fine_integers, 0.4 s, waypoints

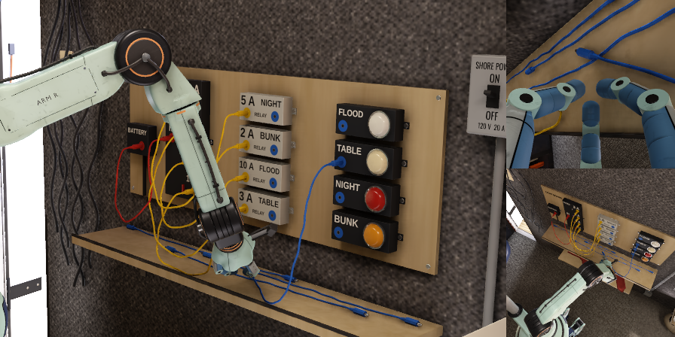R 585 38 48, 53 59 -61, -41 -45 -79, 14, tips 0 -15 147, 13 7 147, -13 8 147. Base. Camera -320 -1475 583, 52 84 -18, 85 -52 2
58506,3793,4837,-21028,8116,-3991,1400,0,-1463,14663,1317,734,14703,-1306,795,14666,0,0,0

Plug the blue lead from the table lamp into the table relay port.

61225,3911,4260,-21253,7790,-3738,1432,0,-1548,14715,1367,765,14682,-1276,788,14654,6,0,2
